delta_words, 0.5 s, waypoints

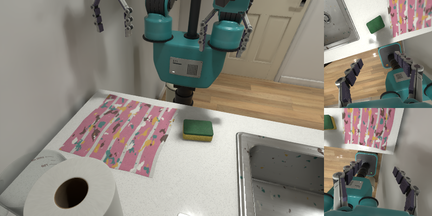R -153 215 645, 0 100 0, -94 0 35, 94. L 176 227 539, 0 100 0, -94 0 35, 94. Camera 479, 2 64 76, 100 -2 0

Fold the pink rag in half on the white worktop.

R left 37 down 51 near 59 cw 28 close 32 L left 65 down 44 near 46 cw 28 close 33
